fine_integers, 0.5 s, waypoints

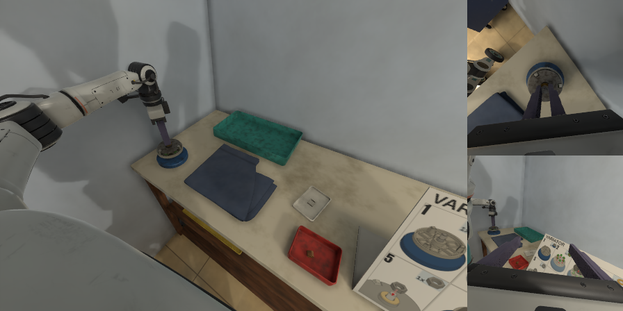R 207 -379 349, 84 53 -13, 53 -85 2, 128. L 501 519 103, 0 0 -100, 63 78 0, 18. Base. Head 26 44. Camera 144 36 528, 65 31 -69, 44 -90 0
20744,-37930,34926,-20407,-6079,-17968,12800,50120,51850,10311,-10465,-29613,-10,1800,0,0,0,4524,7671

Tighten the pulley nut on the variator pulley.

20746,-37930,34924,-20408,-6079,-17968,12800,50118,51849,10312,-23357,-21003,-13,700,-6,1,3,4519,7670
